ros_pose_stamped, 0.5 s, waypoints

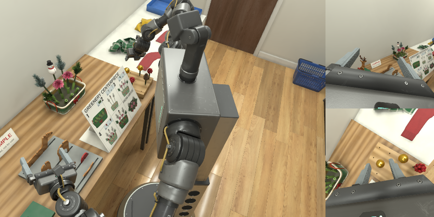R 246 -691 217, 29 -44 -85, -92 -38 -12, 52. L 513 246 513, 57 -82 -7, -79 -53 -30, 110. Base. Camera 262 736 1295, -13 -68 -72, -99 5 14
right_pose: {position: {x: 0.2464, y: -0.6905, z: 0.2173}, orientation: {x: 0.789, y: -0.550, z: 0.256, w: 0.102}}
right_gripper: {position: 0.0517}
left_pose: {position: {x: 0.5126, y: 0.2455, z: 0.5133}, orientation: {x: 0.589, y: -0.433, z: 0.646, w: 0.218}}
left_gripper: {position: 0.1100}
base: {forward: 0.0000, left: 0.0000, turn_left: 0.000}

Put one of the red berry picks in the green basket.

right_pose: {position: {x: 0.1127, y: -0.6914, z: 0.1827}, orientation: {x: 0.762, y: -0.601, z: 0.190, w: 0.149}}
left_pose: {position: {x: 0.5127, y: 0.2456, z: 0.5132}, orientation: {x: 0.589, y: -0.433, z: 0.646, w: 0.218}}
